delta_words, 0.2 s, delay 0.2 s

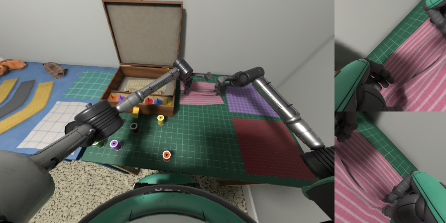R 285 467 455, -3 100 -1, -15 0 99, 0, tips 14 38 125, 22 50 126, 4 54 124, -12 47 122, -28 49 109. L 113 451 467, 2 100 -2, -34 -1 -94, 42, tips 15 -18 125, 21 -75 126, 4 -75 125, -12 -75 122, -28 -78 109. Base. Head 0 48. Camera 483, 0 82 57, 100 0 0

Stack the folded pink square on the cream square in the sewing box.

R down 1t502511496i499495498m500499500r500500500l500501500 L down 12 tipnear 1 ccw 1 open 1t500500500i500501500m500501500r500501500l500500500 B500500500
